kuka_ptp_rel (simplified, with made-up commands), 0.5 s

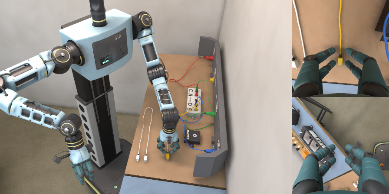R joints 49 97 -70 128 56 -60 -124, 415 -418 177, 38 -18 -91, -90 16 -41, 22, tips 19 -19 131, 19 19 131, -19 19 131, -19 -19 131. L joints 34 -9 -38 63 14 -93 -99, 489 -9 35, 1 -1 -100, 74 68 0, 23, tips 18 19 131, 19 -19 131, -19 -19 131, -19 19 131. Torso joints 841. Base. Camera 973 -634 1062, -53 53 -66, 71 70 -2

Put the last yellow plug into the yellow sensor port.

R: PTP_REL {A1 -0.01, A2 -0.05, A3 -0.01, A4 -0.09, A5 0.02, A6 0.02, A7 -0.05}
R: GRIP(22.1)
L: PTP_REL {A1 1.01, A2 -1.06, A3 -0.19, A4 -4.99, A5 0.04, A6 3.17, A7 -0.53}
L: GRIP(22.7)
